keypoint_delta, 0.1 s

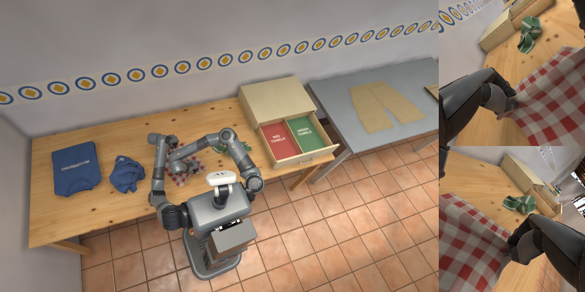R -64 1479 653, 2 100 1, 78 -2 62, 0, tips 16 33 123, 24 49 124, 6 50 125, -13 48 121. L -196 1481 816, 1 100 1, -78 1 -62, 0, tips 16 -38 124, 24 -51 125, 6 -49 125, -13 -47 121. Base. Camera 2379, 7 87 49, 100 -8 0

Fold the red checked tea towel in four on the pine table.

R500504500503500503496500497t505536483i498478489m500488494r500500500 L501503500t507462481i498520490m500512493r499499500 B500500500
